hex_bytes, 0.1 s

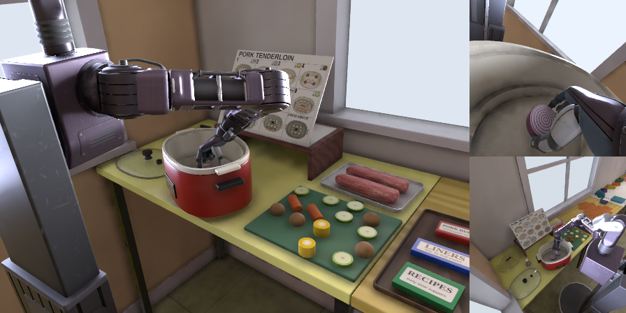R -119 522 1028, -5 99 -14, -94 0 33, 33, tips 13 9 105, 13 71 105, 5 38 53, -8 35 47, -18 34 43. Base. Camera 628, -3 43 90, 100 8 0

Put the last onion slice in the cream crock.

7FA7FF8247FE8147F7C76800800800800800800800800800800800800800800800800800800
